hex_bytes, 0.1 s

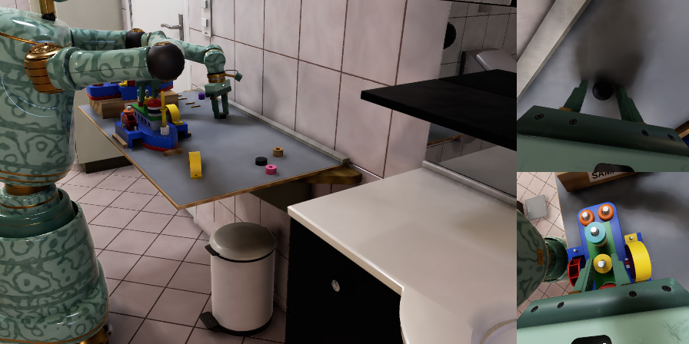R -353 425 1548, -26 87 41, 85 0 53, 30. L -130 541 1768, 12 99 -6, -46 0 -89, 53. Base. Camera 1331, 1 40 91, 100 -2 0

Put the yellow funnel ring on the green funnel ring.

8017FC808800800800BDF800800800800800800842800800800
